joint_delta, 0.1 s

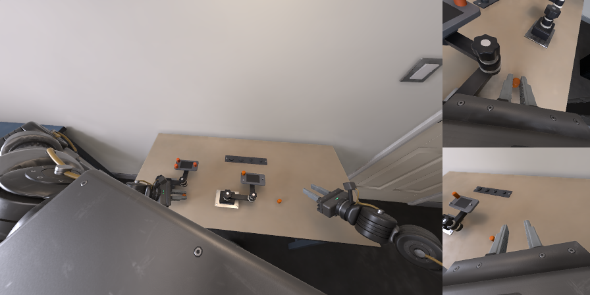R joints 44 59 -79 116 -12 -18 -119, 498 -198 112, 53 62 -57, 77 -64 1, 34. L joints 36 74 -121 121 30 -6 -144, 273 300 19, 49 -60 -63, -77 -64 0, 15. Torso joints 812. Head 25 52. Camera 119 32 701, 56 26 -78, 43 -90 0

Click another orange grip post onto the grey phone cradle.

L503515500513495502496493
